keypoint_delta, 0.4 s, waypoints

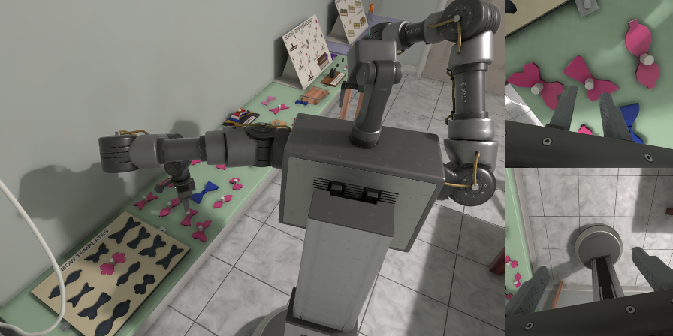R 375 643 1054, 0 100 0, 96 0 -29, 110. L -256 974 885, 0 100 0, -35 0 94, 32. Base. Camera 1953, 0 66 75, 100 0 0

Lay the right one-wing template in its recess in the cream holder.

R500500499 L501550503500500500502500500 B500500500
